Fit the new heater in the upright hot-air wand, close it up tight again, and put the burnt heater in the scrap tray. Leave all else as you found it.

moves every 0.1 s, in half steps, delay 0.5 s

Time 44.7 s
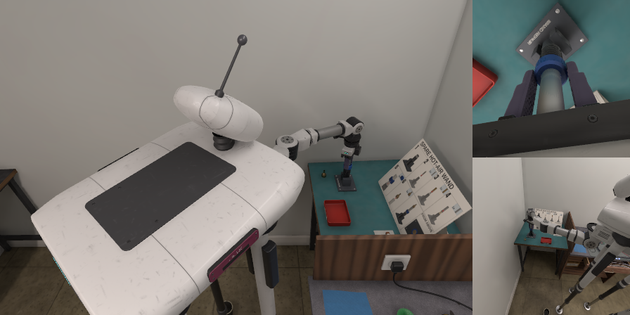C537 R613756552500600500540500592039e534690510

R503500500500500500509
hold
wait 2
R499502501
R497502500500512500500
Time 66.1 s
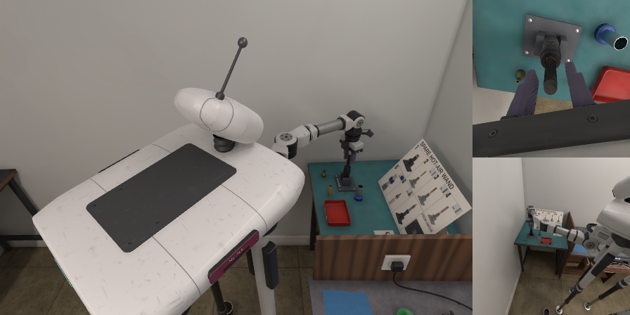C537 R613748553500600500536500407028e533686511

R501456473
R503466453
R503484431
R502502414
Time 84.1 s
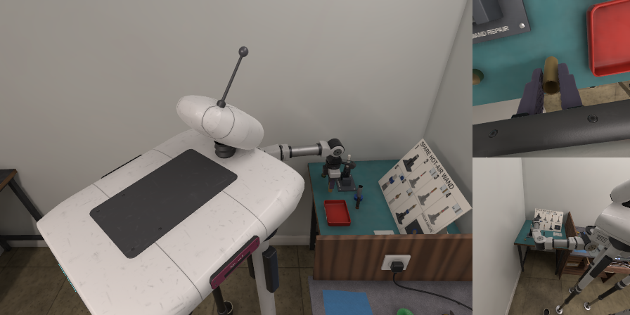C537 R590768534501600500498500400019e500705517

R529416522501482501500e547456495
R550438537500482500500e568460490
R563460550500480500500e582470484
R570480554500480500500
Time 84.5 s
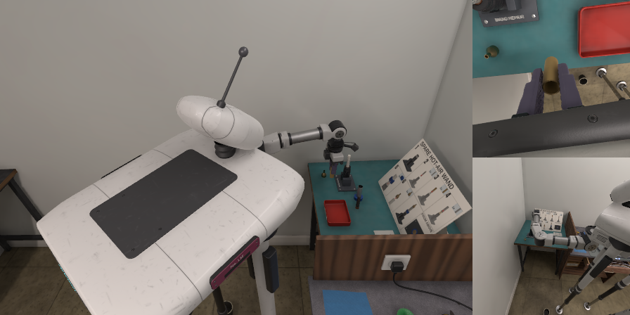C537 R590741534500600500509500400019e501691518

R570492554503480500500
R560506547503484500500
R546518536503488500500
R526530522
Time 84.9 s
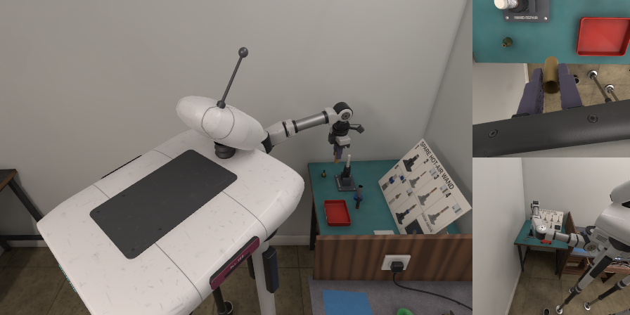C537 R597725540500600499522499402019e514682516

R512534514501498499500
R503524508
R501510501
hold
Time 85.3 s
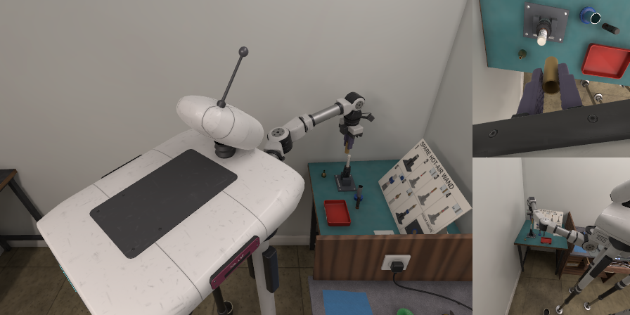C537 R611724550500600499534499406019e533681510

hold
hold
R500506500
R500518500e500518500
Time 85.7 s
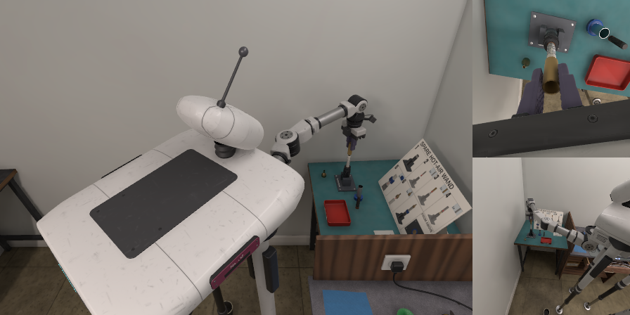C537 R613729553500600500536500407019e535683509

R500534500e500536500
R500546500e500546500
R500552500e499548501
R500548500e499546501
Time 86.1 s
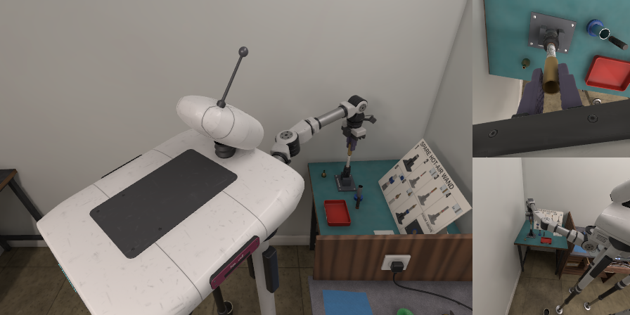C537 R613730553500600500536500407019e535683510

R500542500e500540500
R500542500e500540500
R500538500e501540499
R500522500e501530499
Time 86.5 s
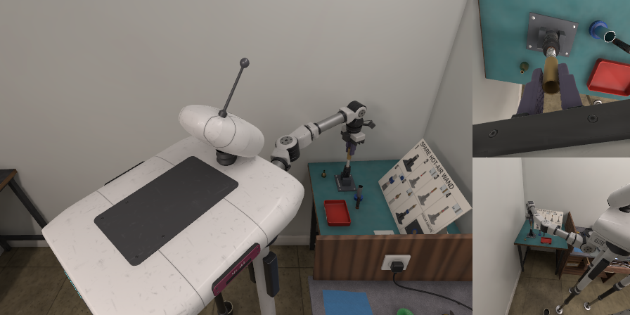C537 R613737553500600500536500407019e535690510

hold
hold
hold
hold
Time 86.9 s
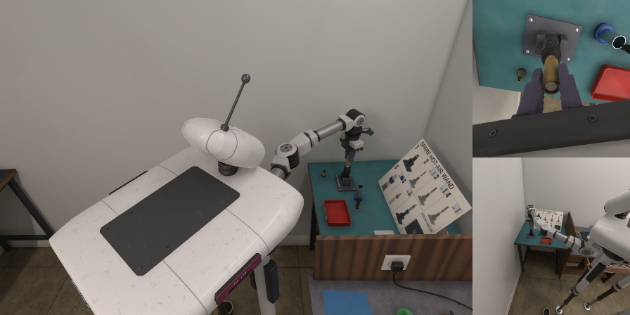C537 R613747553500600500536500407019e535699510

hold
R500500500500500500525
hold
hold
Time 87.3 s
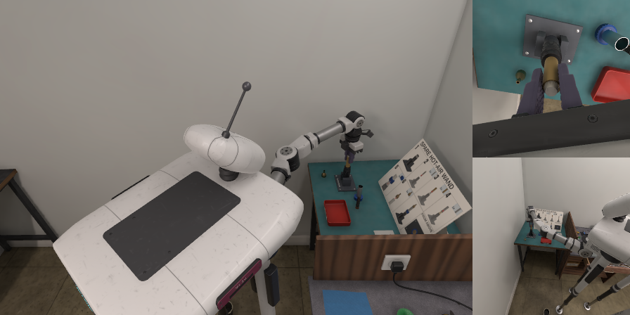C537 R613748553500600500536500407019e535702510

hold
hold
hold
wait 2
R500490500
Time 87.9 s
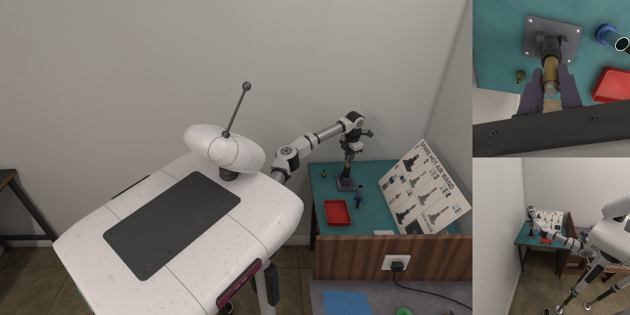C537 R613749553500600500536500407023e535703510

R499470499
R499452499
R499448499
R500460500
R500480500
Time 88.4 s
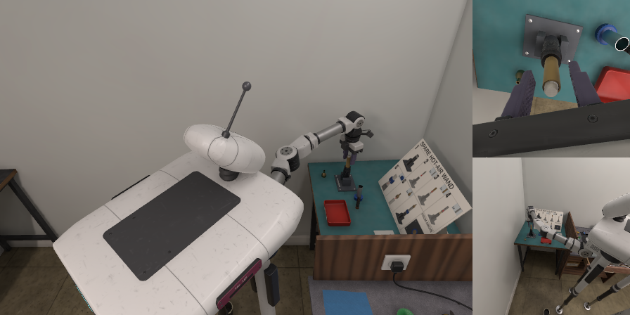C537 R613748553500600500536500407044e535702509

hold
hold
hold
R500502500500500500508
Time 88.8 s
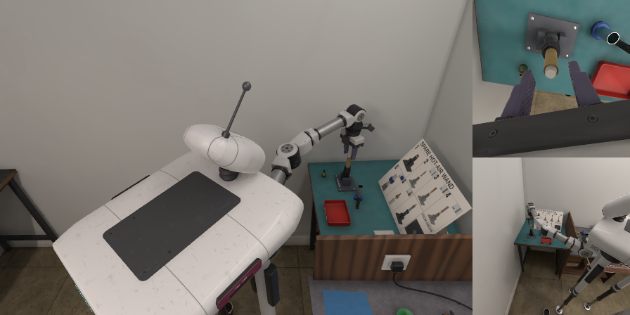C537 R613738552500600500536500407044e536697508

hold
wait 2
R501490496500492500500
R504470490500478500500
R508464474500466500500
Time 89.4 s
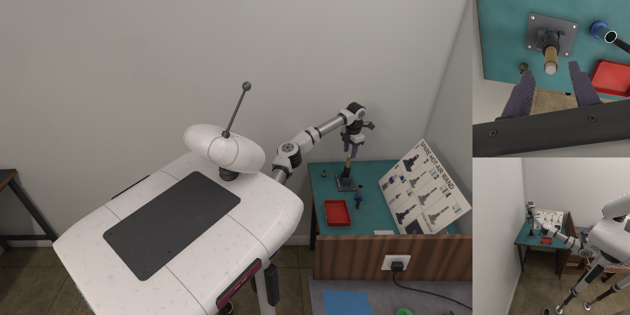C537 R613738552500600500536500407044e536697508

R512482456500460500500
R517506436500456500500
R524524420500450500500
R525540413499444501500
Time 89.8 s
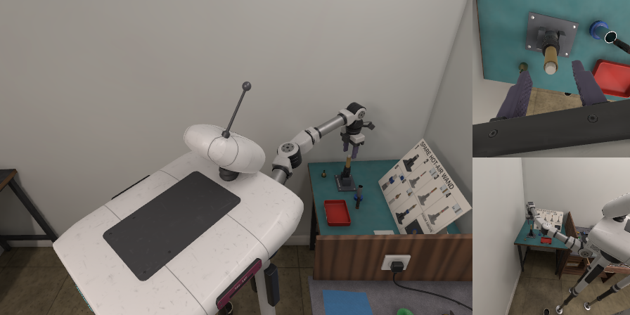C537 R613736552500600500540500408052e537695507

R522560422499438501500
R517580439500438500500
R509596462500442500500
R505594480499450499500
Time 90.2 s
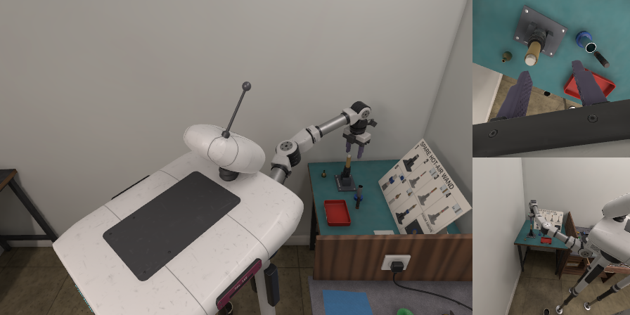C537 R616734541500600500566500425052e534696509

R501580493499460499500e497550506
R499556499500474500500
R499526501500488500500
hold
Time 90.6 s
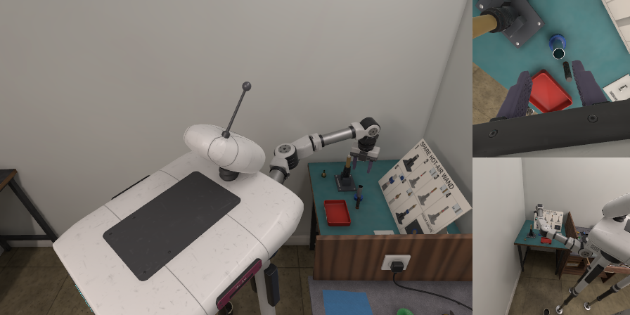C537 R621748526500600501592500460052e533704511

R500498500
R500500500
R500514500
R501544501
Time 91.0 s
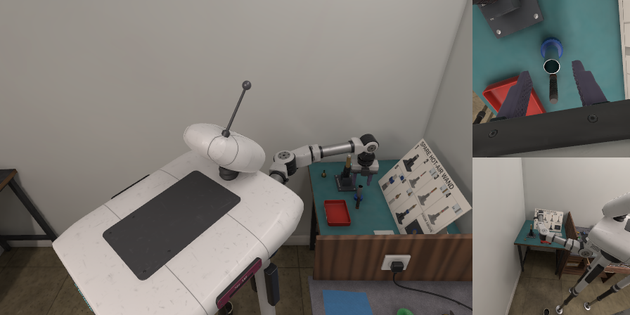C537 R621762525500600500599500483052e532711511

R503564500
R500566500
R500548500
R500524500
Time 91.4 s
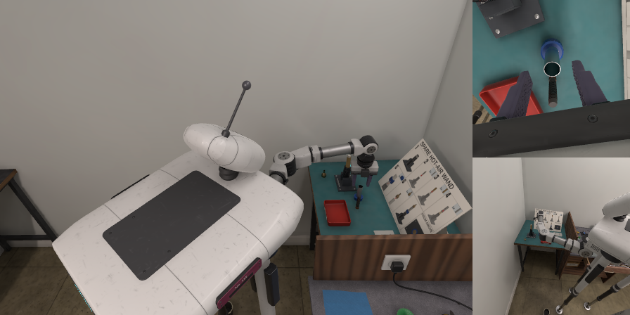C537 R621763525500600500599500485052e532711511

hold
R500500500
hold
R500500500500500500460
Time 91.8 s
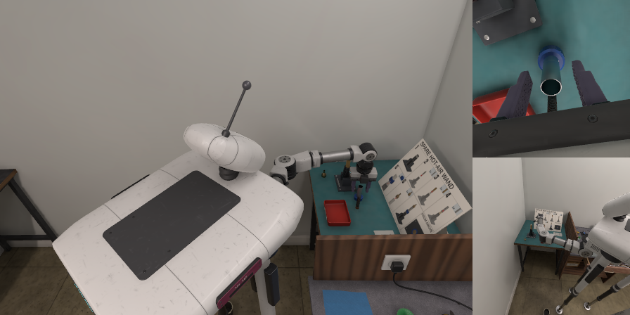C537 R621774525500600500599500485052e532716511

R500500500500500500460
R500500500500500500460
hold
R500500500500500500462
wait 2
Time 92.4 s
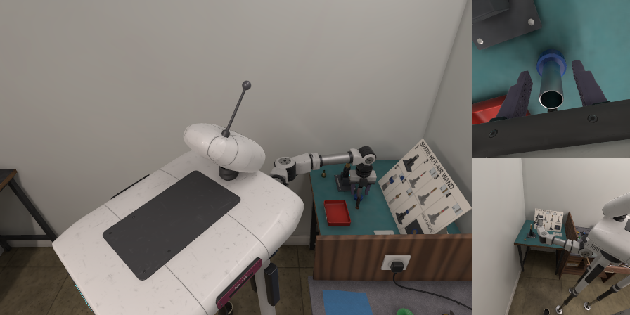C537 R621777525500600500599500485052e532718511

hold
R500488500500496500500
R500464500500486500500
R500434500500474500500
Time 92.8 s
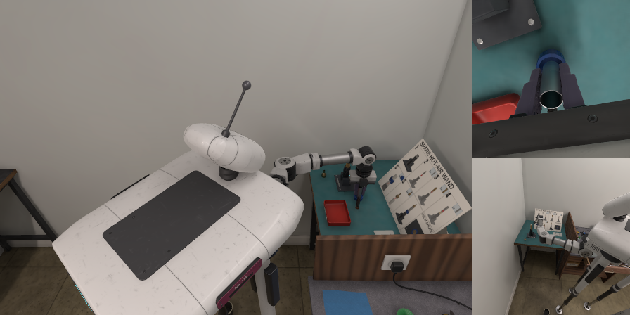C537 R621777525500600500599500485022e532718511

R499406499500466500500
R499390499500460500500
R500384500499456501500
R501386501499456501500
R500388500500458500500
R496394507500456500500
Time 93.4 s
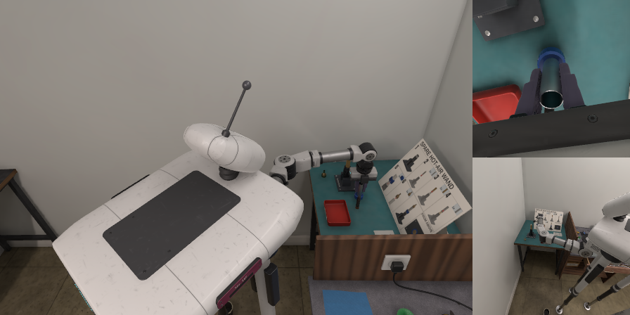C537 R621770525500600500600500495022e532714511

R492406523500450500500e508434483
R488422544500440500500
R483442567500432500500
R478466581500432500500
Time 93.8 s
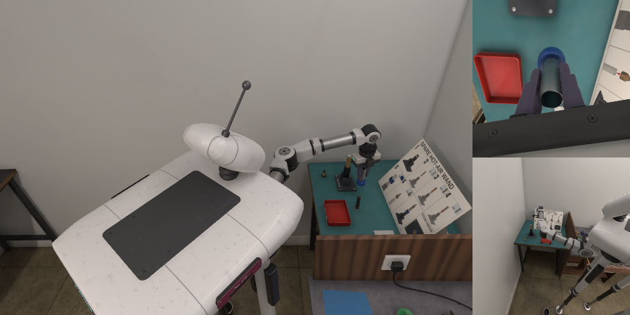C537 R621743525500600500596500529022e534699510

R476484585501434501500
R478500578501442501500
R482518563501454501500
R488532544501470499500
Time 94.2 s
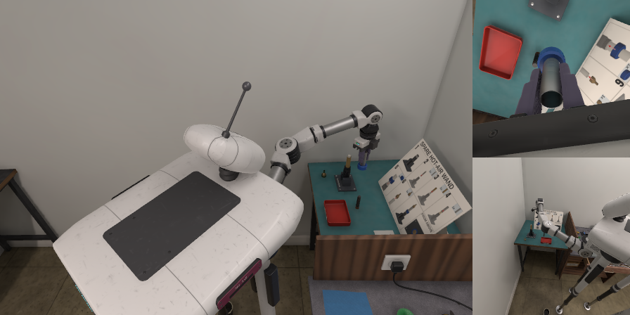C537 R619724531500600500576500565022e536688506

R496540521501484499500
R499534507
R500518500
hold
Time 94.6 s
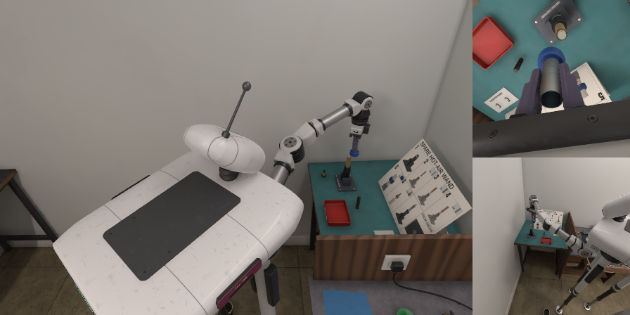C537 R615721546500600499544501590022e539687504

hold
hold
hold
R499506501
